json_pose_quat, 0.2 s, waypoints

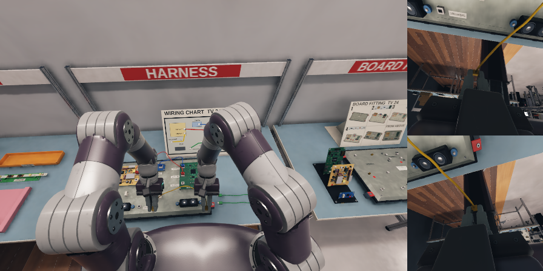R 244 -14 198, -51 1 -86, -2 -100 0, 12. L 246 203 197, -53 -1 -85, 0 -100 1, 12. Base. Camera 20 0 903, 65 -1 -76, -1 -100 0
{"right": {"position": [0.244, -0.014, 0.198], "rotation": [0.002, -0.964, 0.008, 0.266], "gripper": 0.012}, "left": {"position": [0.246, 0.203, 0.197], "rotation": [0.005, 0.961, 0.001, -0.277], "gripper": 0.012}, "base": [0.000, 0.000, 0.000]}

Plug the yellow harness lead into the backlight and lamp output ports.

{"right": {"position": [0.244, -0.015, 0.197], "gripper": 0.000}, "left": {"position": [0.247, 0.201, 0.197], "gripper": 0.000}}
